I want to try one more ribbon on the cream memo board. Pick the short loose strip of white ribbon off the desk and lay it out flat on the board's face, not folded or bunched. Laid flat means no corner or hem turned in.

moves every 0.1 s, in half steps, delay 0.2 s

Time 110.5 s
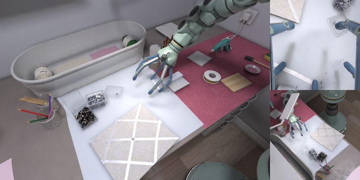C551 R515632366443579478488519598148t500419692i576475692m547565692r453565691l423475691e580533353

hold
Rr499501501l486496498
hold
hold
hold
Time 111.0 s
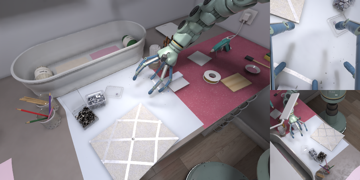C551 R515632366442579478489519598148t500419692i576475692m547565692r453565691l423475691e580533353

hold
hold
hold
hold
hold
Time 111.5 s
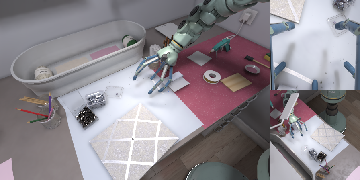C551 R515632366443579478489519598148t500419692i576475692m547565692r453565692l423475691e580533353

Rr499501500
hold
hold
hold
Rl487496498
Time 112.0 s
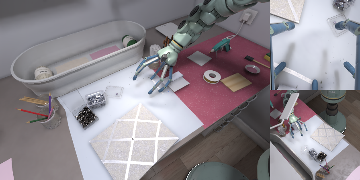C551 R515632366443579478489519598148t500419692i576475692m547565692r453565692l423475691e580533353

Rr499501499
hold
hold
hold
Rr499501500
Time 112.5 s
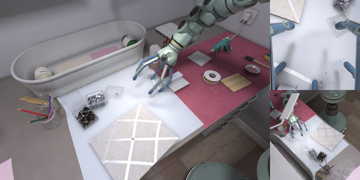C551 R515632366443579478488519597148t500419692i576475692m547565692r453565691l424475691e580533353

hold
hold
hold
Rr499501501
hold
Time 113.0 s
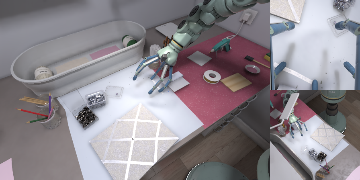C551 R515632366443579478488519597148t500419692i576475692m547565692r453565691l424475691e580533353

hold
hold
hold
hold
hold
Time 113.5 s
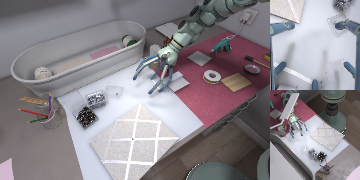C551 R515632366443579478489519598148t500419692i576475692m547565692r453565692l424475691e580533353

Rl486496498
R501506498
R501494498
R501484498t500505500i496501500m498497500r502498500l499500500
R504480498t500510500i491503500m494492500r506492500l510503500
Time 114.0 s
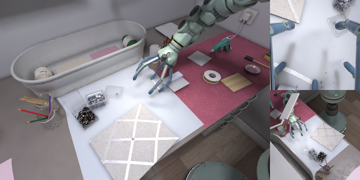C551 R515632366443579478488519597149t500419692i576475692m547565692r452566692l419474692e580532353

R507480498500498500500t500511500i489503500m493491500r506492500l513504501
R511484493t500508500i489504500m493491500r506491500l511504500
R513490490500496500500i489504500m493491500r506491500l511504500
R516494490500496500500t500502500i489504500m493491500r506491500l511504500
R516496493500496500500t500504500i489504500m493490500r506491500l512504500
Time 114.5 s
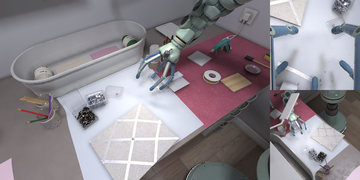C551 R518627364443579477487519597120t500432692i562480692m538553692r461554692l432478691e582526353

R519500490500496497500t500507500i489504500m493490500r507491500l511504500
R522504487500496497500t500509500i489504500m493490500r507491500l511504500
R522506487500496497500t500509500i489504500m493490500r507491500l511504500
R520508488500496497500t500509500i488504500m493490500r507490500l511504500
R519508490501496498500t500510500i488504500m493490500r507490500l511504500
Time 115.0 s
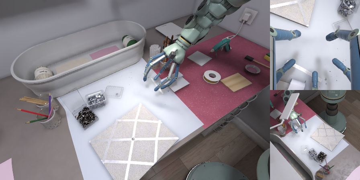C551 R523628361444579476484519597089t500442692i544486692m527537692r471540692l450484691e584524353

R515508492500496500500t500512500i488504500m493490500r507490500l511504500
R512508492498496499500t500512500i488504500m493490500r508490500l511504500
R508506494t500512500i489503500m493491500r508489500l512504500
Rt500512500i495502500m497496500r504495500l512504500
Rt500513500i497501500m498497500r504495500l510503500
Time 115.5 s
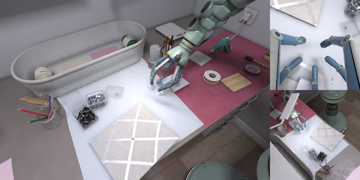C551 R527629359446580474481519596051t500460692i525492692m516522692r483524692l468490692e586524354

R500502500t500512500l505502500
Rt500503499i494502498m496495498r504494498l504501498
Rt500510496i484505494m490486494r510486494l516505494
Rt500502500i498501500m499499500r501499500l501500500
Rt500508498i494502498m496495498r504495498l507502498
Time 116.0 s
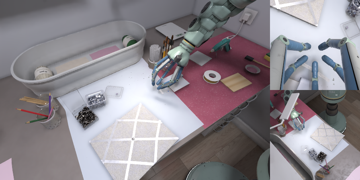C551 R527630359446580474481519596027t500475690i517495689m510514689r490514690l482494689e586524354

Rt500497502i510497503m506508503r494508503l492497503
Rt500498501
hold
hold
hold
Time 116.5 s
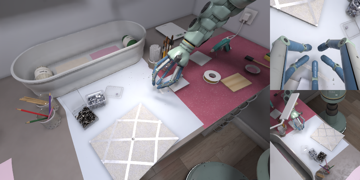C551 R527630359446580474481519596032t500477691i521493691m513518691r487518691l479493691e586524354

hold
hold
hold
hold
hold
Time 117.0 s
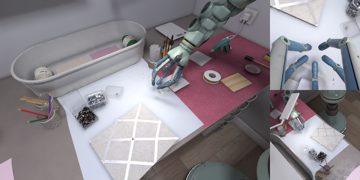C551 R527630359446580474481519596033t500477691i522493691m513518691r487518691l479493691e586524354

hold
hold
hold
hold
hold
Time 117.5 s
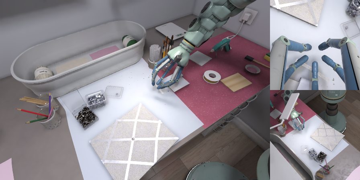C551 R527630359446580474481519596033t500477691i522493691m513518691r487518691l479493691e586524354

hold
hold
hold
hold
hold
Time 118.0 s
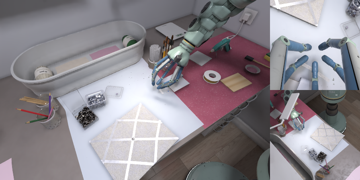C551 R527630359446580474481519596033t500477691i522493691m513518691r487518691l479493691e586524354

hold
hold
hold
hold
hold
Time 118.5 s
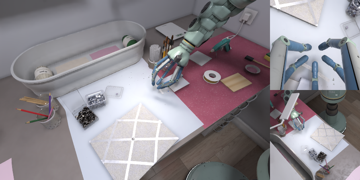C551 R527630359446580474481519596033t500477691i522493691m513518691r487518691l479493691e586524354

hold
hold
hold
hold
hold
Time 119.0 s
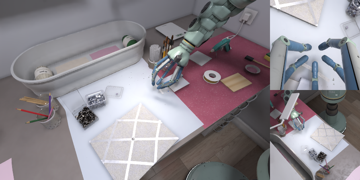C551 R527630359446580474481519596033t500477691i522493691m513518691r487518691l479493691e586524354

hold
hold
hold
hold
hold
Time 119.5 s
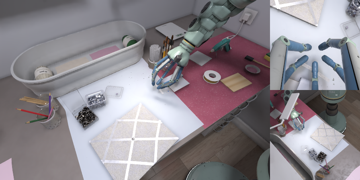C551 R527630359446580474481519596033t500477691i522493691m513518691r487518691l479493691e586524354

hold
hold
hold
hold
hold
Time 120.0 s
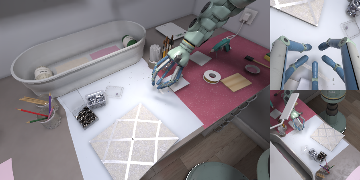C551 R527630359446580474481519596033t500477691i522493691m513518691r487518691l479493691e586524354

R495494503t500498500i502499500m502502500r498502500l497499500
R490490505501500498500t500492500i508498500m505507500r495507500l492497500
R486494507503502497500t500487500i512496500m508511500r492511500l487496500
R484500507t500484500i516495500m510513500r490513500l484495500
R482506509501502498500t500483500i517495500m510514500r490514500l483495500
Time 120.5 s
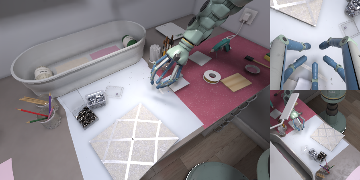C551 R525628360446581475482518597049t500469691i529491691m518525691r482525691l471491691e584523353

R484510510501502498500t500483500i517495500m510514500r490514500l483495500
R486512507501502498500t500483500i517495500m510514500r490514500l483495500
R490512505501502498500t500484500i516495500m510514500r490514500l484495500
R495512503t500489500
R497512503
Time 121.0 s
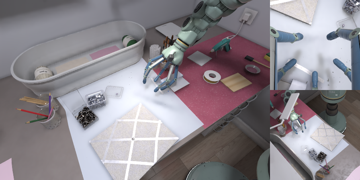C551 R521631362448582476484518597103t500441691i555482691m534546691r466547692l445482691e581527353

R499512502
R500512500
R500512500
R500510500
R500508500
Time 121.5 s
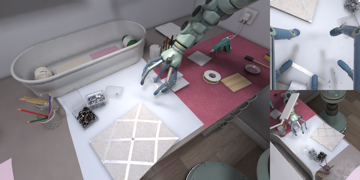C551 R521634362448582476484518597115t500436691i560480691m537551691r463551691l440480691e581530353

Rt500501500
R501504498
R503504500t500502500i498501500m499498500r501499500l502501500
R503506500500500497500
Rt500502500i497501500m498497500r501498500l502501500
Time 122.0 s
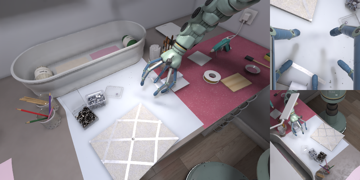C551 R521635362448582477484517597113t500437691i560480691m537551691r463550691l441481691e581531353

R500504500t500504500i495502500m497495500r503496500l506502500
R503504500500500500500t500509500i487504500m492489500r508489500l513504500
R503504500t500514499i480506498m488483498r512483498l520507498
Rt500499500i503499500m502503500r498503500l496499500
hold
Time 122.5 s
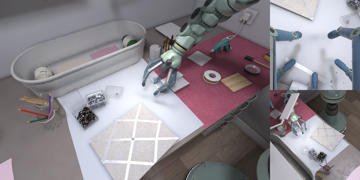C551 R522636362449583477484517597087t500447691i546485691m528539691r472539691l455485691e580531352

hold
hold
Rt500499500r498503500
Rl497499501
hold
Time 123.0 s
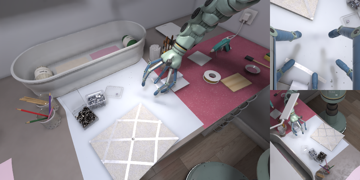C551 R522636362449583477484517597103t500441691i556482691m535548691r467546691l446482691e580531353

Rr498503501l496499501
Rr498503501
hold
Rr497504500l495498500
hold
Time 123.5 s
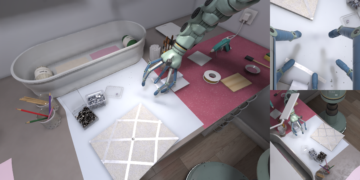C551 R522636363449583477484517597104t500441691i556482691m535548691r466547692l445482692e580531352

hold
hold
Rl495498500
hold
Rr497504500
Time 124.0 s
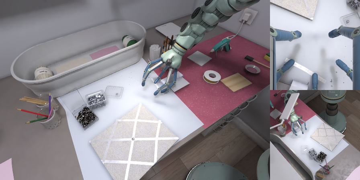C551 R522636362449583477484517597105t500441691i556482691m535548691r466547691l445482691e580530352

Rl494498500
hold
hold
hold
hold
